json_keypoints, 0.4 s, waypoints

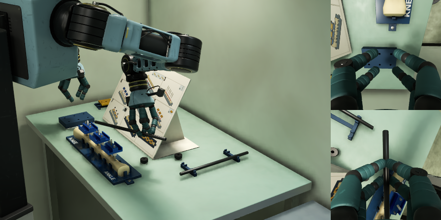R 357 -148 138, -21 -40 -89, -95 -14 28, 0, tips 18 -6 130, 19 6 130, -19 12 131, -19 -10 131. L 423 278 140, 0 0 -100, -95 30 0, 24, tips 19 20 131, 19 -20 131, -19 -19 131, -19 20 131. Base. Camera -709 -1137 795, 71 60 -37, 65 -76 0
{"right": {"points": [382.4, -99.4, 245.4, 366.7, -146.2, 135.5, 347.7, -148.9, 141.2], "thumb": [18.5, -6.1, 129.9], "index": [18.6, 5.8, 129.7], "middle": [-18.6, 11.6, 131.0], "ring": [-18.6, -9.8, 131.4]}, "left": {"points": [422.2, 279.0, 260.1, 401.3, 285.2, 140.0, 443.7, 271.8, 140.2], "thumb": [18.6, 20.3, 130.6], "index": [18.6, -20.4, 130.8], "middle": [-18.6, -19.5, 131.0], "ring": [-18.6, 19.7, 131.0]}, "base": [0.0, 0.0, 0.000]}

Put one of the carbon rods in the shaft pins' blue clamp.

{"right": {"points": [378.1, -13.4, 236.9, 333.7, -46.3, 130.0, 315.9, -41.6, 137.8], "thumb": [18.5, -1.7, 128.0], "index": [18.6, -3.3, 125.2], "middle": [-18.6, -1.3, 125.8], "ring": [-18.6, 3.1, 126.0]}, "left": {"points": [422.1, 279.3, 260.0, 401.2, 285.6, 139.9, 443.8, 272.0, 140.1], "thumb": [18.7, 19.8, 130.5], "middle": [-18.6, -19.4, 130.9], "ring": [-18.6, 20.1, 131.1]}, "base": [0.0, 0.1, 0.000]}
